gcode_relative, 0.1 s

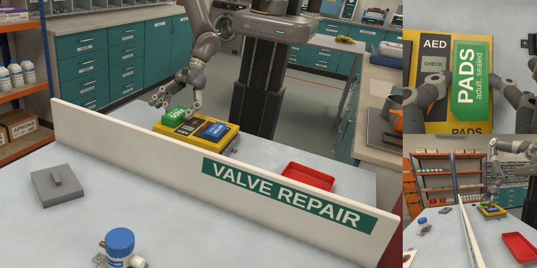R 407 -168 911, 52 -8 -85, -2 -100 9, 50, tips 0 -37 176, 30 95 176, 0 36 178, -30 99 175. Base. Camera 1364 333 1415, -81 -34 -48, -43 89 11

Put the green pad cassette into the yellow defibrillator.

G91 G1 X-0.3 Y-0.4 Z-0.8 A0.0 B0.0 C0.0 S35.1
